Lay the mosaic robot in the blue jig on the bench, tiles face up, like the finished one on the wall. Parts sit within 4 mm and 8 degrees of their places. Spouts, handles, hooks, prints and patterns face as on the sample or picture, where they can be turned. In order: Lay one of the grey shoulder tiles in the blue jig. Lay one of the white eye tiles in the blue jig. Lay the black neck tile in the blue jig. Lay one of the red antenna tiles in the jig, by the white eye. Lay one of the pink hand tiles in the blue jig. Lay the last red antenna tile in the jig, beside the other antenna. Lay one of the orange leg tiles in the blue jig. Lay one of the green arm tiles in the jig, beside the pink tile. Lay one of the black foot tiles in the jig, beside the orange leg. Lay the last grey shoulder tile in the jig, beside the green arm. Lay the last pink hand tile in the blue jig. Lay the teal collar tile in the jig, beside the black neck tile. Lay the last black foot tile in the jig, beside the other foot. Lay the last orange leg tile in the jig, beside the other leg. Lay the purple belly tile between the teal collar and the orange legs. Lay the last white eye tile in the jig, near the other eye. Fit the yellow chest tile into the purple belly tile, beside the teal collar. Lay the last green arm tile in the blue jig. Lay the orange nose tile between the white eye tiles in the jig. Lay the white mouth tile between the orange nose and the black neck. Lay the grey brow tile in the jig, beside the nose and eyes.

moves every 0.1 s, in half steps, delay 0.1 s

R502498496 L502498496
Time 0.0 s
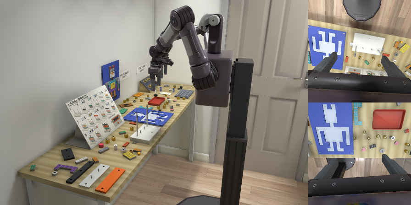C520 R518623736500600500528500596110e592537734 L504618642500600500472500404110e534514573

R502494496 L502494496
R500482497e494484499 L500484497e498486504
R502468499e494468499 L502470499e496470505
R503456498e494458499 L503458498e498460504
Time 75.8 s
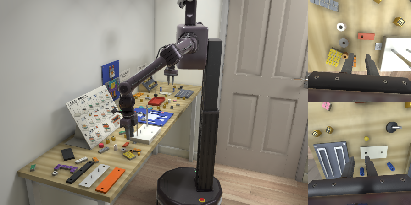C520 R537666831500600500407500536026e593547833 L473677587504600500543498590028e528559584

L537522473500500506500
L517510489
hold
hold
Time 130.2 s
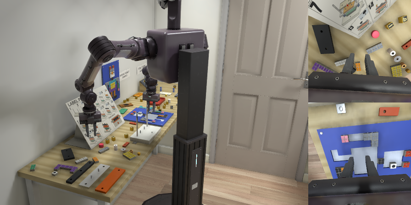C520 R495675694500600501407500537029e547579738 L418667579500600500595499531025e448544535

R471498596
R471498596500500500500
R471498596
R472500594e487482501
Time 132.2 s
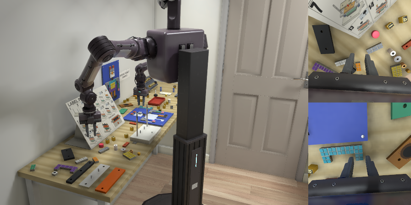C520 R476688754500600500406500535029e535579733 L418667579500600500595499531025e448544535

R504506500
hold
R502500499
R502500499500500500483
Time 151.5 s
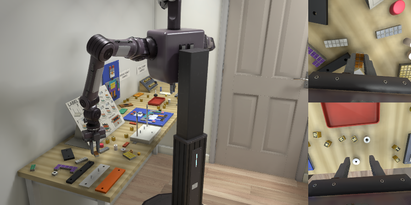C520 R538666774500600500537500593047e596566740 L428678563500600499584500554019e449541535

L544470593500488500500e490510503
L547484598502488499500e471522510
L547490598502488499500e456530517
L546496596500486500500e428538539
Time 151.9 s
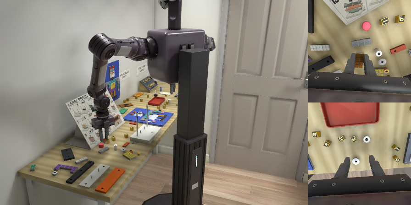C520 R538666774500600500537500593047e596566740 L437672584500600500579500561019e444545537

L548500595500486500500e408540560
L548502600500488500500e403554576
R502498499 L546504601500488500500
L545504599499486498500
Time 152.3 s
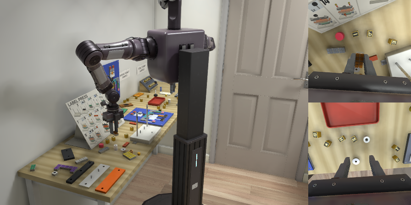C520 R538666774500600500537500593047e596566740 L447672606500600500573500569019e423556553

L546502596499486498500
L545500599499486498500
L547500598499486498500
L550498599499488498500
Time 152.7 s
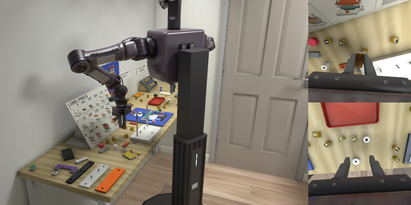C520 R538666774500600500537500593047e596566740 L456673625501600499566500575019e411566576

L553496596499488498500e491536650
L555496593500486500500e505522649
L557494592500486500500e520518639
L561494590500486500500e533522622
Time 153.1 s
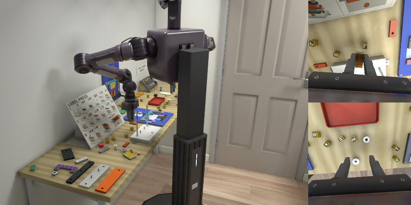C520 R538666774500600500537500593047e596566740 L467672647502600498559500581019e409574609

L564496588500486500500e543524612
L570498582503486501500e553510613
L572500578503488501500e562494612
L572502574501488502500e567492600
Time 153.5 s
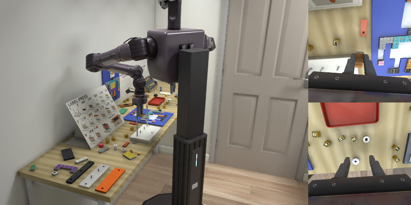C520 R538667774500600500537500593047e596566740 L481672667502600499550500587019e418578636

L571508565501488502500e569506580
L567514558503490501500e567508565
L559516548503490501500e567500558
L551520539502492499500e560500546
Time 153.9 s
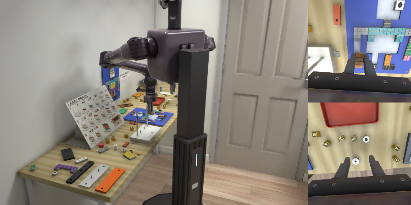C520 R538667774500600500537500593047e596566740 L497674683500600499542501591019e434578655

L543524533502494499500e551512530
L531526521500494500500
L519528512
L509526507
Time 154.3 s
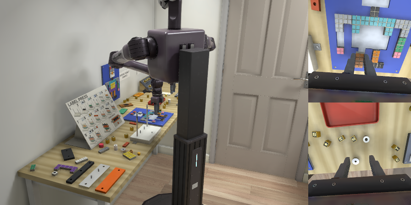C520 R538667774500600500537500593047e596566740 L506679690500600499537501593019e445580662

L503522501502500499500
hold
hold
L501498497
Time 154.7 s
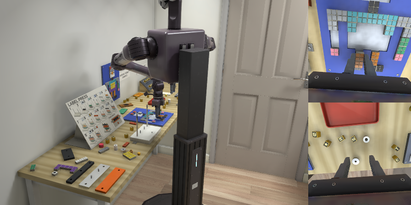C520 R538667774500600500537500593047e596566740 L508684692500600500537500593019e447583663

hold
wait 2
L498498497
L497498495
hold
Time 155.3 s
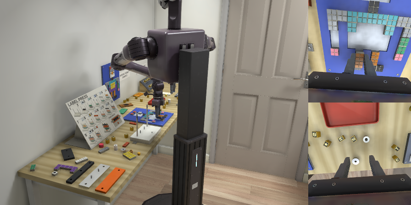C520 R538667774500600500537500593047e596566740 L508684692500600500537500593019e447583663

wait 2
L500500496
L500502496
L500506496
L499508498
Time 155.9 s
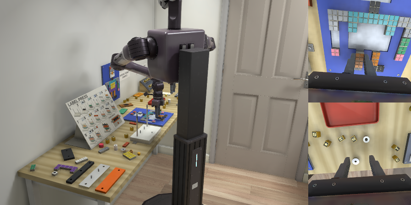C520 R538667774500600500537500593047e596566740 L507684691500600500537500593019e447583662

L499508498
L501508497
L501508497
L498506497
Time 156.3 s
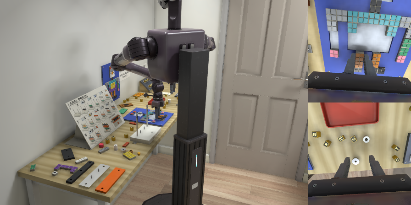C520 R538667774500600500537500593047e596566740 L507687691500600500536500593019e448584662

L498504497
L501504497
hold
L501500497500498500500
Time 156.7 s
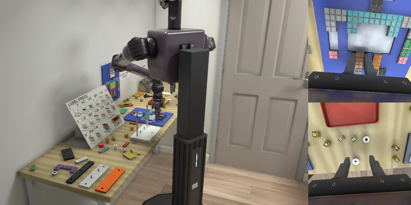C520 R538667774500600500537500593047e596566740 L507688691500600500537500593019e448585662

hold
hold
L501500497500500500510
L501500497500500500506
hold
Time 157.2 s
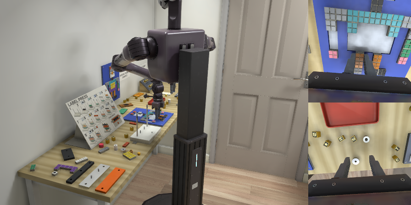C520 R538667774500600500537500593047e596566740 L507688691500600499536501593019e448585662

hold
L499486498
L498464497
L484450484
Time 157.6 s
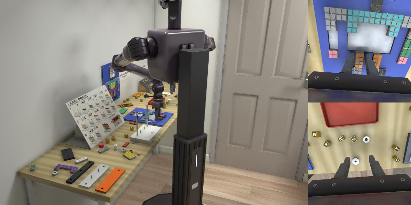C520 R538667774500600500537500593047e596566740 L508686691500600499536501593025e447583662

L459446462
L438448444500498500503
L430450434
L429452433e428458450
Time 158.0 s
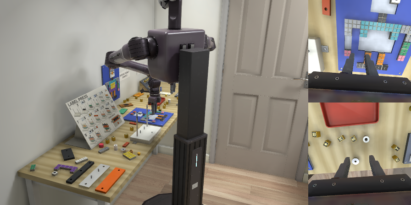C520 R538667774500600500537500593047e596566740 L500676684500600500535500594025e437579657

L429452433498498501500
L431456432
L431460427500498500500
L429472424
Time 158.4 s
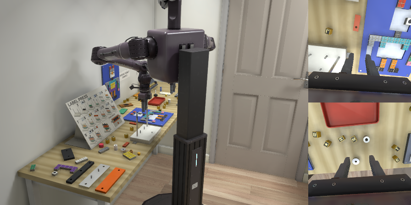C520 R538667774500600500537500593047e596566740 L484665670500600499534501594028e421570644

L427488420500498500500
L426500419
L429508417498498501500
L432510417e481482367
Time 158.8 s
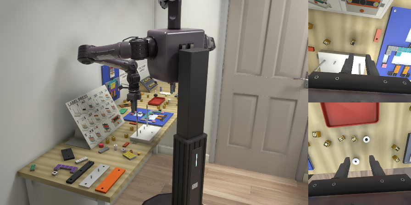C520 R538667774500600500537500593047e596566740 L468662653500600500533500594028e408565619

L432510417500496500500e497476355
L432512417e516486339
L433512414e537492336
L433512412501498502500
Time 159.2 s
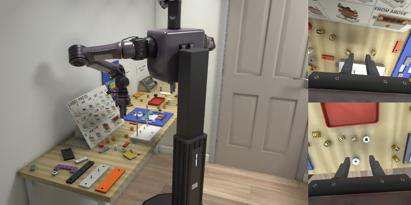C520 R538666774500600500537500593047e596566740 L453664635500600500531500595028e408561585

L435510411
L438510411500498500500
L439512410500498500500
L439512410498498501500e574482425
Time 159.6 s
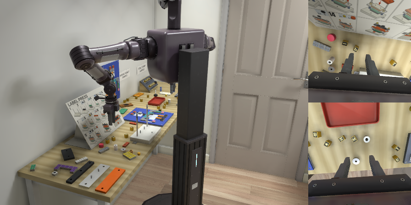C520 R538666774500600500537500593047e596566740 L436667613500600500529500596028e427555549

L441510409498498501500e571486439
L444510410500498500500
L445510407501498502500
L447510408501498502500e543484474
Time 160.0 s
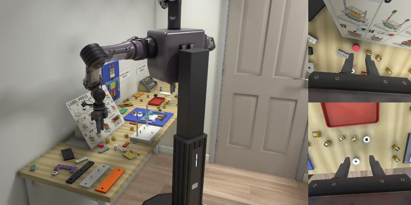C520 R538666774500600500537500593047e596566740 L423670593500600500527500596028e442551538

L447510408500498500500e532490483
L447510408500498500500e522494489
L451510406500498500500e516494492
L453512405e507496496
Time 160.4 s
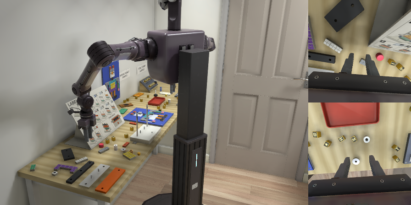C520 R538666774500600500537500593047e596567740 L413672575500600500526500597028e447549535

L454512404498498501500
L455516406
L461524407500498500500e484512508
L465528418e478520511
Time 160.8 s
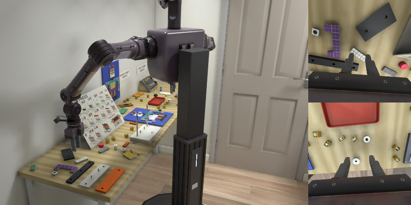C520 R538666774500600500537500593047e596566740 L402675554500600500525500597028e447548535

L472530433499498503500
L481522456
L493508481
hold
